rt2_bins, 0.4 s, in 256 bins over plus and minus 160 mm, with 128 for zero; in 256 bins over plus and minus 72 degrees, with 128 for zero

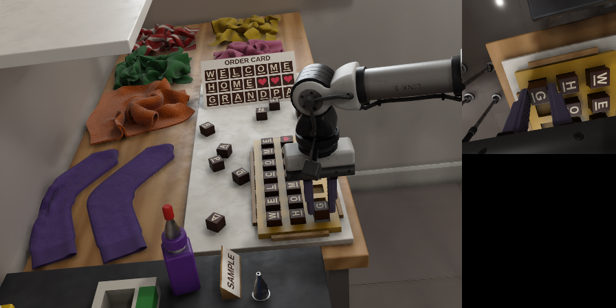R 578 363 51, 0 1 -100, 98 22 0, 25. Camera 485 1137 671, 25 -81 -54, -97 -22 -12

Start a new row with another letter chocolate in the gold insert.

0 128 127 120 128 128 127 203
